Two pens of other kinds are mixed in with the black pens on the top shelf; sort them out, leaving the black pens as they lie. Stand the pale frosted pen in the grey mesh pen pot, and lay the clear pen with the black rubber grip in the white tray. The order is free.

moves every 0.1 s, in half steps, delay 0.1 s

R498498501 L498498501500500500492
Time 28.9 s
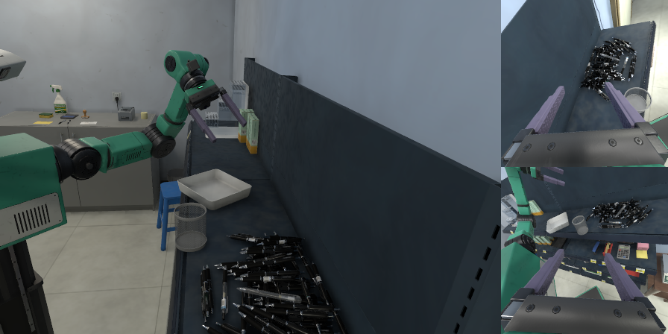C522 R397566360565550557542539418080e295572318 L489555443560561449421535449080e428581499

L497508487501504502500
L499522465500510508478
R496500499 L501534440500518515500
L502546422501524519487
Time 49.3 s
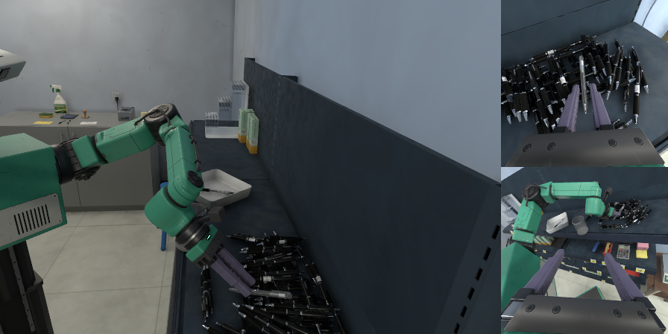C522 R397566360565550557542539418080e295572318 L506620379574565480475500403020e445556458

hold
L502502501
hold
L498498501500500500480
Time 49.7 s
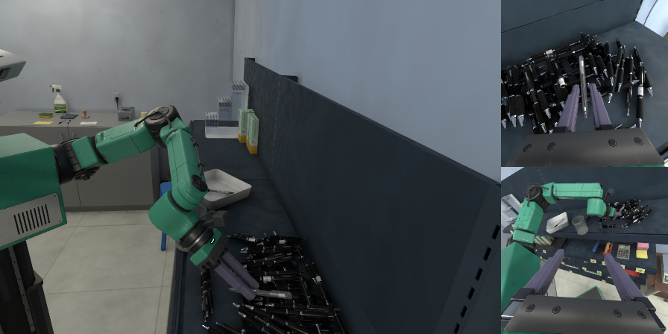C522 R397566360565550557542539418080e295572318 L507621379574565480474500403020e446557456

hold
hold
hold
L499488502
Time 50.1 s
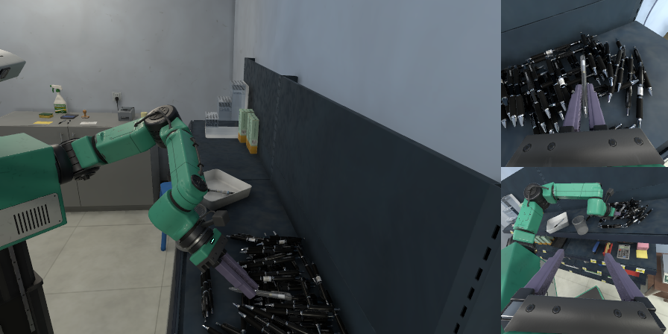C522 R397566360565550557542539418080e295572318 L507621379574565480474500403009e446557456

L499472504e498498506
L495454503e497496512
L493438504
L490430506
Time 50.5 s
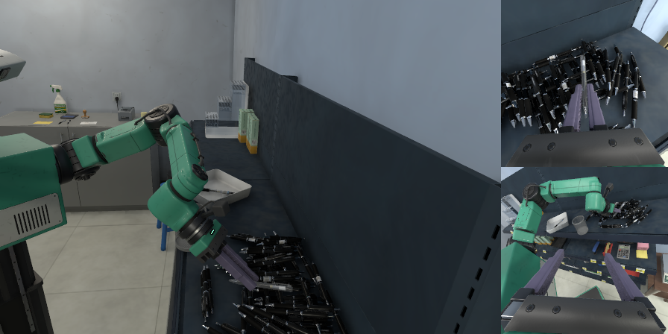C522 R397566360565550557542539418080e295572318 L507614379574565480474500403009e445556458

L488430505
L491448504
L495476503
L498494499
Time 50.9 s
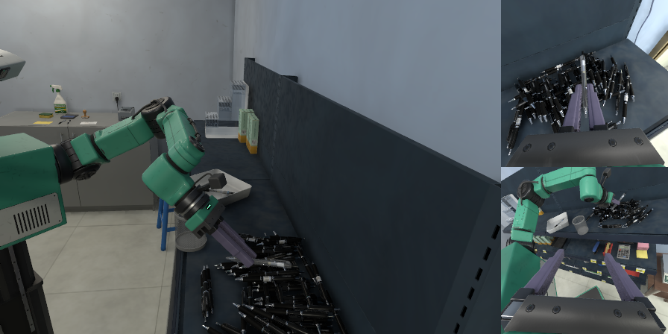C522 R397566360565550557542539418080e295572318 L505602380574565480474499403009e443552461

hold
hold
hold
L491486512510510501500
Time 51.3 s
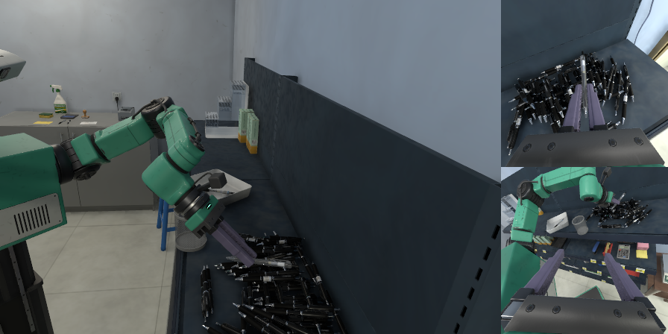C522 R397566360565550557542539418080e295572318 L505602379574565480474500403009e443552460

L483472518522522502500
L476462527531532502500
L473456532536538503500
L471452534540540504500
